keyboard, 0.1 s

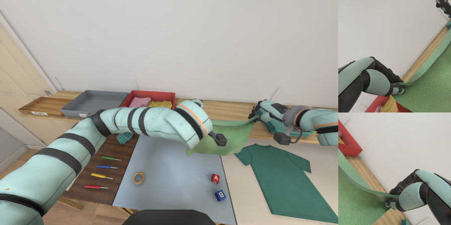R 297 276 293, -2 91 41, -10 -41 91, 0, tips 12 31 105, 17 42 105, 4 41 106. L 91 276 298, 11 91 40, -28 41 -87, 0, tips 13 -31 106, 19 -43 106, 7 -41 107. Base. Head 0 40. Camera 793, 0 65 76, 100 0 0

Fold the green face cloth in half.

-
